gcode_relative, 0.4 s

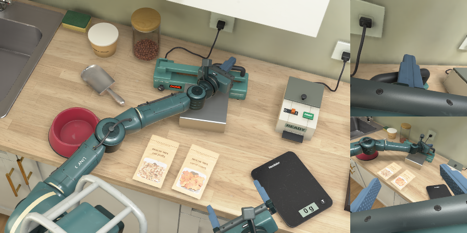R 334 -178 395, 54 75 -38, 83 -42 37, 110. L 846 180 138, 99 7 -10, 7 -100 6, 0. Camera -200 -401 1537, 45 34 -83, 65 -76 4

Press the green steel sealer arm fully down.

T1 G91 G1 X7.0 Y1.7 Z0.5 A-0.1 B0.3 C0.0 S110.0
T2 G91 G1 X-1.6 Y1.0 Z10.0 A-0.2 B0.2 C-0.1 S0.0
